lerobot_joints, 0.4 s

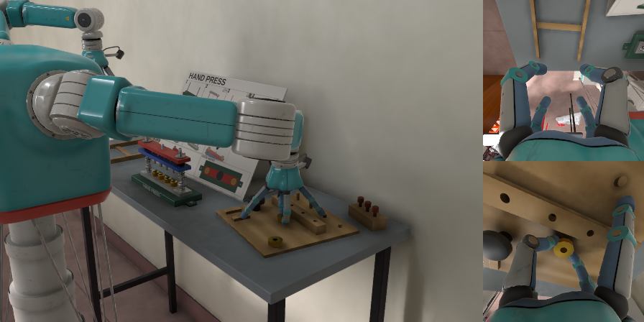R joints 62 71 -69 103 -96 76 -11, 451 -352 22, 1 1 -100, -56 -83 -1, 23, tips 0 -18 122, 88 0 115, 0 18 122, -90 0 114. L joints 109 100 -95 129 -69 85 2, 334 367 219, 0 -1 -100, 70 -71 0, 67, tips 0 40 123, 40 0 123, 0 -40 123, -41 0 123. Torso joints 399. Base. Camera -266 -1102 506, 59 74 -32, 78 -62 -1
{"right_j1.pos": 61.5, "right_j2.pos": 71.3, "right_j3.pos": -69.2, "right_j4.pos": 103.2, "right_j5.pos": -96.1, "right_j6.pos": 76.4, "right_j7.pos": -10.6, "right_grip.pos": 18, "right_thumb_x.pos": 0.0, "right_thumb_y.pos": -17.9, "right_thumb_z.pos": 122.3, "right_index_x.pos": 88.1, "right_index_y.pos": 0.0, "right_index_z.pos": 115.2, "right_middle_x.pos": 0.0, "right_middle_y.pos": 18.3, "right_middle_z.pos": 121.8, "right_ring_x.pos": -90.2, "right_ring_y.pos": 0.0, "right_ring_z.pos": 113.6, "left_j1.pos": 109.4, "left_j2.pos": 100.0, "left_j3.pos": -95.5, "left_j4.pos": 128.6, "left_j5.pos": -69.2, "left_j6.pos": 84.8, "left_j7.pos": 1.8, "left_grip.pos": 53, "left_thumb_x.pos": 0.0, "left_thumb_y.pos": 40.3, "left_thumb_z.pos": 122.7, "left_index_x.pos": 40.5, "left_index_y.pos": 0.0, "left_index_z.pos": 122.7, "left_middle_x.pos": 0.0, "left_middle_y.pos": -40.3, "left_middle_z.pos": 122.7, "left_ring_x.pos": -40.6, "left_ring_y.pos": 0.0, "left_ring_z.pos": 122.7, "t1.pos": 398.8, "forward.pos": 0.0, "left.pos": 0.0, "turn_left.pos": 0.0}

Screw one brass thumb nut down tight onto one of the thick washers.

{"right_j1.pos": 61.8, "right_j2.pos": 71.6, "right_j3.pos": -69.0, "right_j4.pos": 103.4, "right_j5.pos": -95.8, "right_j6.pos": 76.8, "right_j7.pos": -10.7, "right_grip.pos": 6, "right_thumb_x.pos": 0.0, "right_thumb_y.pos": 0.8, "right_thumb_z.pos": 111.7, "right_index_x.pos": 81.3, "right_index_y.pos": 0.0, "right_index_z.pos": 119.8, "right_middle_x.pos": 0.0, "right_middle_y.pos": -7.6, "right_middle_z.pos": 106.3, "right_ring_x.pos": -80.0, "right_ring_y.pos": 0.0, "right_ring_z.pos": 119.4, "left_j1.pos": 109.4, "left_j2.pos": 100.0, "left_j3.pos": -95.5, "left_j4.pos": 128.6, "left_j5.pos": -69.2, "left_j6.pos": 84.8, "left_j7.pos": 1.8, "left_grip.pos": 53, "left_thumb_x.pos": 0.0, "left_thumb_y.pos": 40.3, "left_thumb_z.pos": 122.8, "left_index_x.pos": 41.2, "left_index_y.pos": 0.0, "left_index_z.pos": 122.7, "left_middle_x.pos": 0.0, "left_middle_y.pos": -40.1, "left_middle_z.pos": 122.7, "left_ring_x.pos": -40.8, "left_ring_y.pos": 0.0, "left_ring_z.pos": 122.8, "t1.pos": 398.9, "forward.pos": 0.1, "left.pos": 0.0, "turn_left.pos": 0.0}
